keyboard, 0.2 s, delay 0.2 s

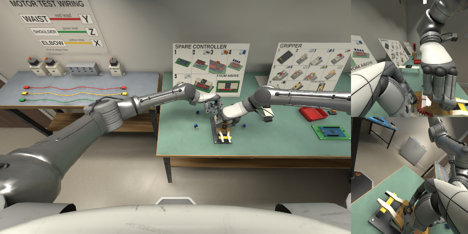R 242 615 372, -4 100 0, -100 -4 -6, 11, tips 17 32 122, 18 70 123, 7 47 80, -11 43 71. L 224 600 443, 51 77 -39, -82 31 -48, 0, tips 23 -48 87, 18 -54 135, 7 -47 80, -11 -43 71. Base. Head 0 55. Camera 1530, 0 82 57, 100 0 0

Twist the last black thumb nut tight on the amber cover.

R> e2 x11 thumb 2 15 -6 index 3 -16 -8 middle 0 0 -4 ring 0 0 -3
